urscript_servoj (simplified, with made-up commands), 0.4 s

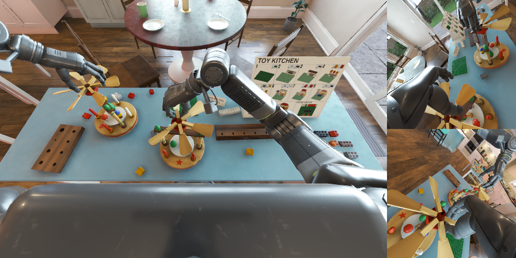R joints 50 16 -52 112 68 -84 -19, 344 63 280, 6 6 -100, -7 100 5, 17, tips 15 29 124, 24 61 126, 7 61 126, -10 43 56, -22 42 51. L joints 60 74 -50 93 111 -77 -51, 432 381 332, 1 0 -100, -43 90 0, 74, tips 15 -2 125, 24 -92 126, 6 -92 126, -10 -40 66, -21 -39 60. Torso joints 372. Base. Head 0 62. Camera 57 3 705, 47 0 -88, 0 -100 0
right: servoj([0.8656, 0.2778, -0.9049, 1.9625, 1.1827, -1.4632, -0.3382])
right: rq_move(210)
right: set_thumb([0.015, 0.029, 0.124])
right: set_index([0.024, 0.061, 0.126])
right: set_middle([0.007, 0.061, 0.126])
right: set_ring([-0.010, 0.043, 0.056])
right: set_little([-0.022, 0.042, 0.051])
left: servoj([1.0435, 1.3001, -0.8675, 1.6148, 1.9329, -1.3384, -0.8882])
left: rq_move(58)
left: set_thumb([0.015, -0.002, 0.125])
left: set_index([0.024, -0.092, 0.126])
left: set_middle([0.006, -0.092, 0.126])
left: set_ring([-0.010, -0.040, 0.066])
left: set_little([-0.021, -0.039, 0.060])
set_torso([0.372])
set_base([0.000, 0.000, 0.0000])
set_head([0.0015, 1.0827])

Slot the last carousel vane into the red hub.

right: servoj([0.7904, 0.2953, -0.9077, 2.1479, 0.8365, -1.5288, 0.1229])
right: rq_move(207)
right: set_thumb([0.015, 0.028, 0.124])
right: set_little([-0.021, 0.042, 0.051])
left: servoj([1.0435, 1.3001, -0.8674, 1.6138, 1.9332, -1.3388, -0.8891])
left: rq_move(57)
left: set_middle([0.006, -0.092, 0.125])
set_base([0.000, 0.000, 0.0002])
